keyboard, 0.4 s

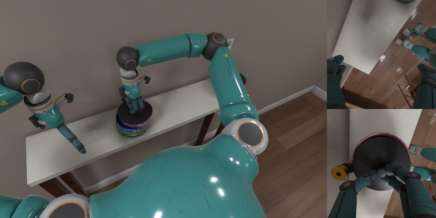R -93 550 483, 0 100 0, 67 0 -74, 9, tips 0 -16 144, 12 15 146, -12 4 145. L -291 500 309, 0 100 -1, 85 0 -53, 126, tips 0 88 137, 12 -87 138, -12 -87 138. Base. Camera 651, 4 75 66, 100 -6 0

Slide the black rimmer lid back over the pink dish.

R> d7 f2 w7 q3 x9
